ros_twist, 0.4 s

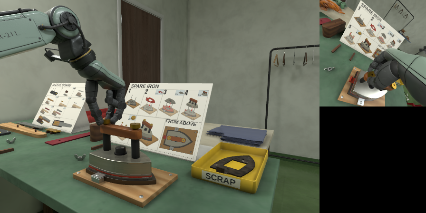R 616 -54 1005, 0 0 -100, 96 -28 0, 15, tips 19 38 148, 32 72 150, 7 73 150, -13 52 68. Base. Camera 165 -450 1108, 89 44 -12, 44 -90 0

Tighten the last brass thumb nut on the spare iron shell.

twist: {linear: {x: 0.001, y: 0.002, z: 0.000}, angular: {x: 0.00, y: -0.01, z: -1.22}}
gripper: {position: 0.001}
thumb: {thumb_x: 0.000, thumb_y: 0.000, thumb_z: 0.000}
index: {index_x: 0.000, index_y: 0.000, index_z: 0.000}
middle: {middle_x: 0.000, middle_y: -0.002, middle_z: -0.003}
ring: {ring_x: 0.000, ring_y: 0.000, ring_z: 0.000}
cmd_vel: {linear: {x: 0.000, y: 0.000}, angular: {z: 0.000}}
